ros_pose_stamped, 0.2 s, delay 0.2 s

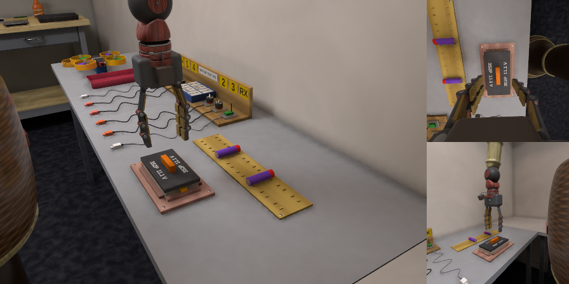R 459 -101 127, 0 0 -100, -98 22 0, 71. Camera 96 -689 463, 58 67 -47, 75 -66 -3
pose: {position: {x: 0.4591, y: -0.1011, z: 0.1266}, orientation: {x: 0.626, y: -0.780, z: 0.002, w: 0.000}}
gripper: {position: 0.0711}

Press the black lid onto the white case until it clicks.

pose: {position: {x: 0.4592, y: -0.1010, z: 0.1613}, orientation: {x: 0.626, y: -0.780, z: -0.001, w: 0.002}}
gripper: {position: 0.1289}
